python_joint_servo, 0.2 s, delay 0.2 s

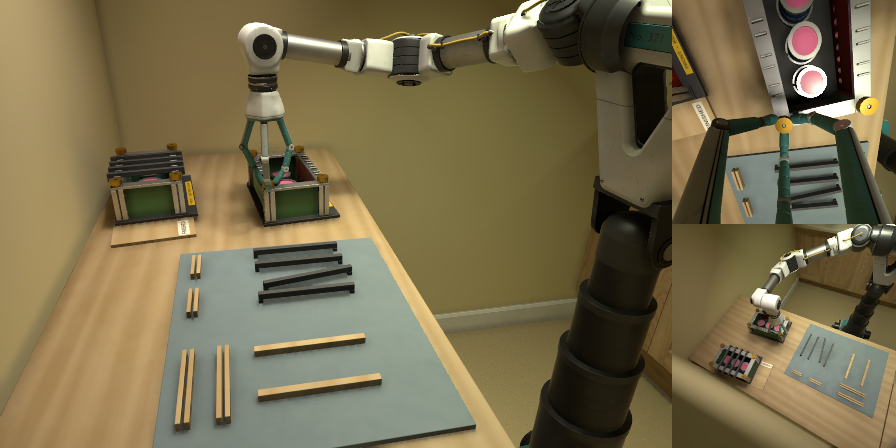R joints 49 65 -36 78 -109 100 46, 525 -493 105, 0 1 -100, -73 68 0, 20, tips 0 -16 199, 14 8 199, -14 9 199. Torso joints 420. Base. Camera 683 558 521, -26 -86 -44, -96 28 1
arm.servo_j([0.847, 1.138, -0.634, 1.366, -1.907, 1.744, 0.804])
arm.gripper.move(0.020)
arm.move_thumb(0.000, -0.016, 0.199)
arm.move_index(0.014, 0.008, 0.199)
arm.move_middle(-0.014, 0.009, 0.199)
torso.move(0.420)
base.move(0.000, 0.000, 0.000)

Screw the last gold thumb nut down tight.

arm.servo_j([0.820, 1.118, -0.577, 1.367, -1.941, 1.773, 1.318])
arm.gripper.move(0.005)
arm.move_thumb(0.000, -0.003, 0.195)
arm.move_index(-0.002, -0.002, 0.193)
arm.move_middle(-0.002, -0.005, 0.193)
